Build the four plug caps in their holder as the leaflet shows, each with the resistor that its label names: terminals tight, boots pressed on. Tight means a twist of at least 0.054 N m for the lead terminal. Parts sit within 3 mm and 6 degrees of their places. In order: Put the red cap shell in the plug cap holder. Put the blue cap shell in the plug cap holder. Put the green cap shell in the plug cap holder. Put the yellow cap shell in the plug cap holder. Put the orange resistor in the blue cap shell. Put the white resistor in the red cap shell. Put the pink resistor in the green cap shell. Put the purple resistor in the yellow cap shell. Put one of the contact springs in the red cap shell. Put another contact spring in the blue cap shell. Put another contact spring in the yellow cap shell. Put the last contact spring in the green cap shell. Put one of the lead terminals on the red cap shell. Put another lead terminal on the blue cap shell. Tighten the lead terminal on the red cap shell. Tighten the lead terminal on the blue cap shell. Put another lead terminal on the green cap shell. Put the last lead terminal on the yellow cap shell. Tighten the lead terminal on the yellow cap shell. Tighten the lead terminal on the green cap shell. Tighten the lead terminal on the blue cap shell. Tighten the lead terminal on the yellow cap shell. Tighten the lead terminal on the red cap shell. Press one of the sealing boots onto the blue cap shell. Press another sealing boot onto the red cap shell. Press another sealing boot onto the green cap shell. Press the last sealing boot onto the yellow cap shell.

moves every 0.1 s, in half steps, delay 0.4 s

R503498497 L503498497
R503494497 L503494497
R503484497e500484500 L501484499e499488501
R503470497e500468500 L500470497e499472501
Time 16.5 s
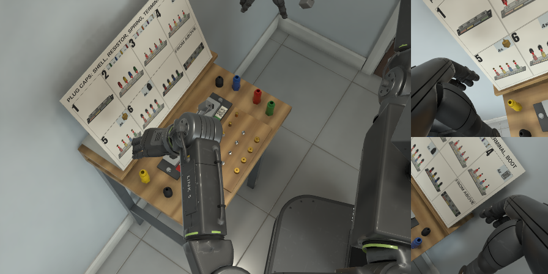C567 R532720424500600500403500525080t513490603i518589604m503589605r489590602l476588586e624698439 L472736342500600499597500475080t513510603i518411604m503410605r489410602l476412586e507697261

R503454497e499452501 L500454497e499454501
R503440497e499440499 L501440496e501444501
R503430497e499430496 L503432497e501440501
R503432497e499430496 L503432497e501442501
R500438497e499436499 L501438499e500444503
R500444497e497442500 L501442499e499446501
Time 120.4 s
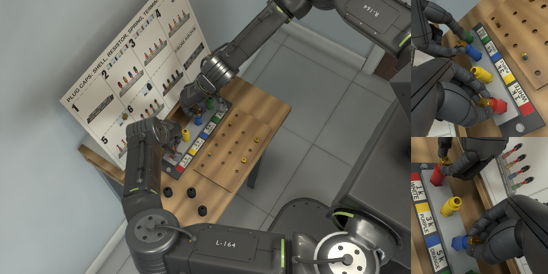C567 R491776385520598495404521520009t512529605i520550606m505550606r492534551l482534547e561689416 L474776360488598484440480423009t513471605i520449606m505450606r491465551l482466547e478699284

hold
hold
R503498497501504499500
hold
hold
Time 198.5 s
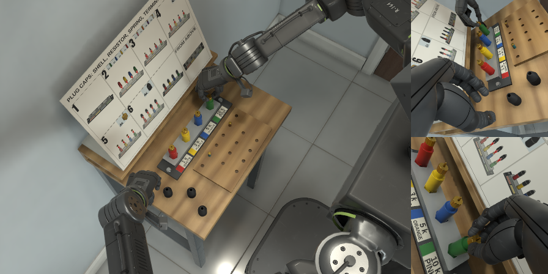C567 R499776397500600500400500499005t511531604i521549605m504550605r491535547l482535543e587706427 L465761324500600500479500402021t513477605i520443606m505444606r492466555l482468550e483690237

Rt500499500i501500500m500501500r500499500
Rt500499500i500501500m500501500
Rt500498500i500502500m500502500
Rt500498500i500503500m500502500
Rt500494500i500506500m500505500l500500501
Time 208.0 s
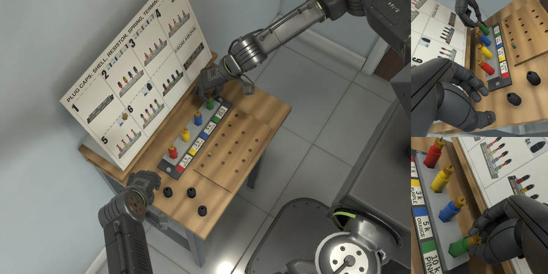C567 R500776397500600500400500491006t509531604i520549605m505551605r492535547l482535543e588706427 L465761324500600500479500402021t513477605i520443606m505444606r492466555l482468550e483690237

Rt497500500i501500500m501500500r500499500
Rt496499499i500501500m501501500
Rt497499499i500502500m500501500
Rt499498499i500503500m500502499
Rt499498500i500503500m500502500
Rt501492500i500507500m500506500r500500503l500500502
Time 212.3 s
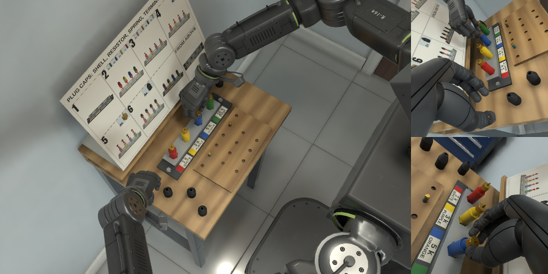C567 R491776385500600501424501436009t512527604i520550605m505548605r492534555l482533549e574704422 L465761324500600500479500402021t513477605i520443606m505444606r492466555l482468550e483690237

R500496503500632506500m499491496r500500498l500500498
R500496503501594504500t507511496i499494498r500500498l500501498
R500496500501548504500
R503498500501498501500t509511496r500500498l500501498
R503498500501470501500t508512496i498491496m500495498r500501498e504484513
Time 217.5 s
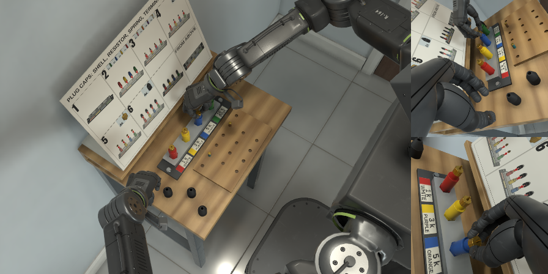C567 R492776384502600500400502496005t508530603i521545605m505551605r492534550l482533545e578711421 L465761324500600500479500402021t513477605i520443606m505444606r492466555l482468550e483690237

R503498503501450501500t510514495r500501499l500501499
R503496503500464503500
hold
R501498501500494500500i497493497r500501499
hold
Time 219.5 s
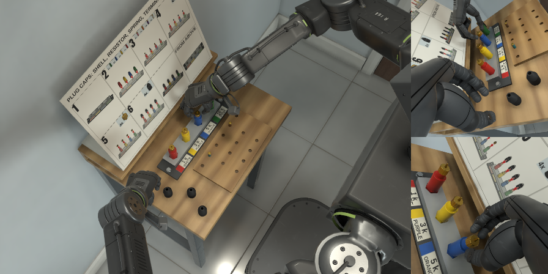C567 R491776385500600500400500497021t512523604i520556605m506557605r492534551l482533547e578712421 L465761324500600500479500402021t513477605i520443606m505444606r492466555l482468550e483690237

R497494506499392501500
R496492504497410503500
R497492497496442504500
hold
hold
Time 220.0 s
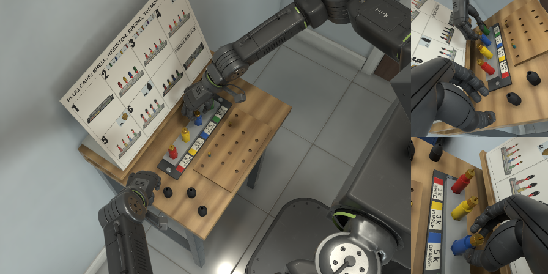C567 R492777385502600502415503448021t512523604i520556605m506557605r492534555l482533550e575706422 L465761324500600500479500402021t513477605i520443606m505444606r492466555l482468550e483690237

hold
hold
Rt501501500i499498500m500497500
Rt501504500i499496500m500495500
Ri500496500
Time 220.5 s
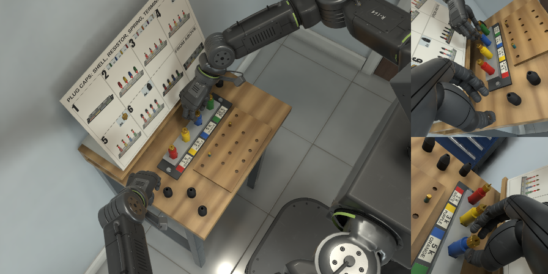C567 R491776385500600500430500428021t512523604i520556605m506557605r492534555l482533550e574708420 L465761324500600500479500402021t513477605i520443606m505444606r492466555l482468550e483690237

R503498500i500496500m500495500
Rt500503500i500496500m500495500
Ri500496500
R503498500500504500500t500499500i500499500m500499500
R503500500501534499500t500505498i499498499m499498498
R503500500501568499500t501512496i499496498m499495497r500500498l500500498e514480514
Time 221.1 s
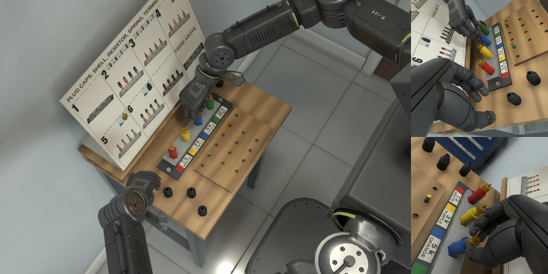C567 R491776385500600500430500428011t513526604i520551605m506550605r492534555l482533550e573708420 L465761324500600500479500402021t513477605i520443606m505444606r492466555l482468550e483690237

R504498499500592500500t502516495i499494498m499493497e521496513
R504498496499604501500t502514496i499494498r500500497
R501496496499610504500l501500498
R500496500500610506500t504511496i498493497m500492496r500500498
R499496501500582506500r500500498l500500498
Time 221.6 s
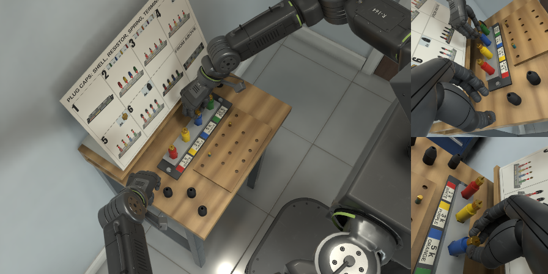C567 R491776385502600501412502452007t512529603i520549605m505549605r492534554l482533548e575705422 L465761324500600500479500402021t513477605i520443606m505444606r492466555l482468550e483690237

R500496503501544504500t508511497m500491496r499500498l500500498
R503496500501492501500
R503498500500454500500t509512496m500494497r500500498l500501498
R503498500500452500500e498470513
hold
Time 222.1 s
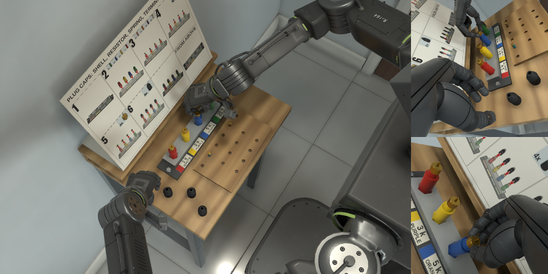C567 R491776385500600500401500514006t508530603i520549605m505548605r492534550l482533545e578714420 L465761324500600500479500402021t513477605i520443606m505444606r492466555l482468550e483690237

Rt508512496i499492498r500501499l500501499
hold
Ri498490497m500496498
R503498500500500500500
Rr499501499
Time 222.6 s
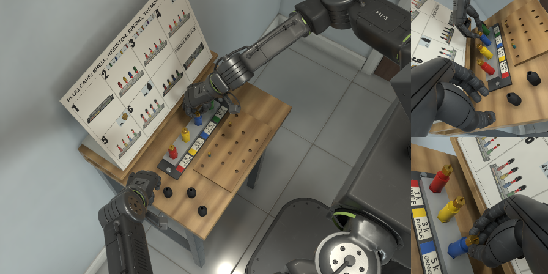C567 R491776385500600500400500491006t511530603i520550605m505547604r492534548l482534543e578710422 L465761324500600500479500402021t513477605i520443606m505444606r492466555l482468550e483690237

hold
Rt504507498i499494498m500498499
Rt500501500i500499500m500499500r501499501
Rt500499500i500501500m500501500
Rt500499500i500502500m500502500
Rt501498500i500502500m500503500
Rt501497500i500503500m500503500
Rt501496500i500504500m500504500
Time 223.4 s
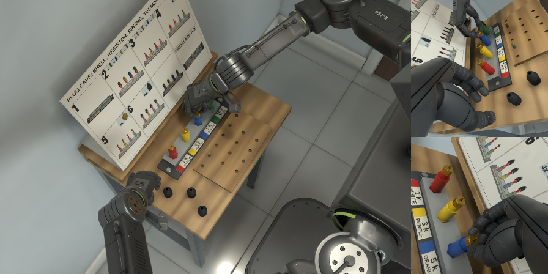C567 R491776385500600500400500491007t511528604i521551606m505546604r492535548l482535543e578710422 L465761324500600500479500402021t513477605i520443606m505444606r492466555l482468550e483690237

Rm500505500r500500502l500500501
Ri499502500m500505501r500498502l500499503
Rm500504501r499499504
R503500500500482500500t501499501l500499504
R504500499500448500500
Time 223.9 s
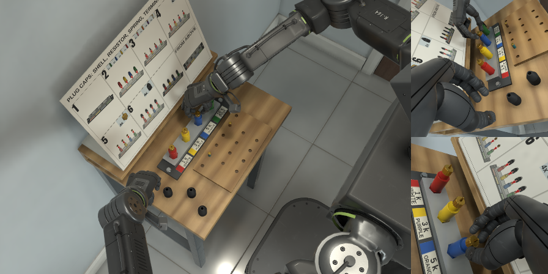C567 R491776385500600500400500491017t512524604i521556606m505552604r492534549l482535543e578710422 L465761324500600500479500402021t513477605i520443606m505444606r492466555l482468550e483690237

R504500501501418499500r500500502l500500502
R501496504500402500500l500500501
R499494504499400501500r500500502l500500501
R497492500497424503500
Rl501500501
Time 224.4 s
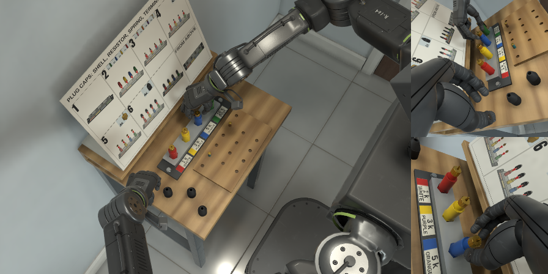C567 R492776385501600501405501468020t513523605i520556606m505555605r491533553l482533548e576706422 L465761324500600500479500402021t513477605i520443606m505444606r492466555l482468550e483690237

R500496497497482503500r500501501
hold
Rl500499501
R503500500
hold
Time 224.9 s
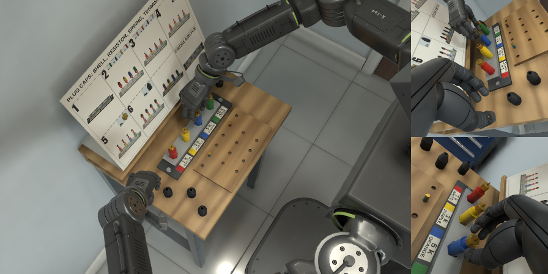C567 R491776385500600500430500428020t513523605i520556606m505555605r492533555l482533549e573707420 L465761324500600500479500402021t513477605i520443606m505444606r492466555l482468550e483690237

hold
Rt500503500i500496500m500499501
Rt500506500i500493500m500496501
Rm500495500
Rt500505500i500494500m500494500
R503498500t500502499i500497499m500498499
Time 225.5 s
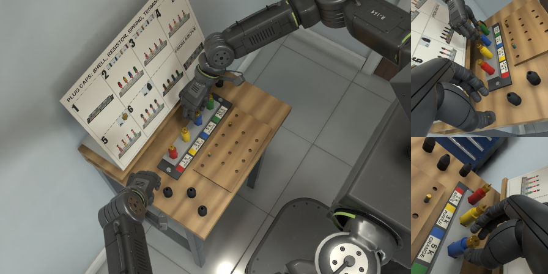C567 R491776385500600500431500428019t513523605i520556606m505555605r492534556l482532550e573707420 L465761324500600500479500402021t513477605i520443606m505444606r492466555l482468550e483690237

Rt500507497i499496498m500498498r500500499l500501499
R503498500500504500500t501511496i499495498m500497498r500500497l501500498
R504498501501532499500t501512496i499494498m500496498l501500498
R506500500501566499500l501500498e511478514
R507500496501594499500i499493498m500495498r500500498l501500498e525508512
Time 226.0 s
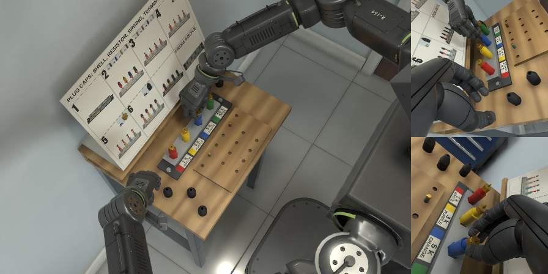C567 R491776385500600500431500428009t513528604i520550606m505550605r492534555l482533550e573707420 L465761324500600500479500402021t513477605i520443606m505444606r492466555l482468550e483690237

R506498494500612500500t503512496i499493497m499494498r500500498l500500498e533542502
R503498497500620503500t504514495i498493497m499493497r500500498l500500498
R499496501501626504500t506515495r500500498l500500498
R497496503501602507500i498493498r500500498
R500496503503564506500t510513495m500491496r500500498l500501498
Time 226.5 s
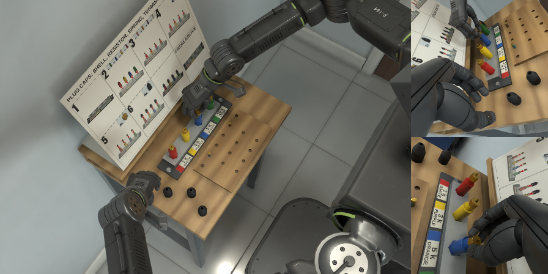C567 R492776384503600501406503465007t510530604i520548605m505550605r492534552l483533547e577707422 L465761324500600500479500402021t513477605i520443606m505444606r492466555l482468550e483690237

R501496501501510504500i499495498r500501498
R503498503501464501500
R503496503500450500500
R503496503500464500500t510514495r500501499l500501499
hold
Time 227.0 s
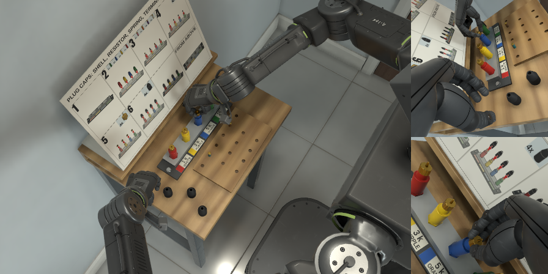C567 R491776384500600500403500525006t508531603i520546605m505552605r492534549l482534544e578717418 L465761324500600500479500402021t513477605i520443606m505444606r492466555l482468550e483690237

hold
hold
hold
Rt505510497i499496498m500493497
Rt501503499i500499499m500498499
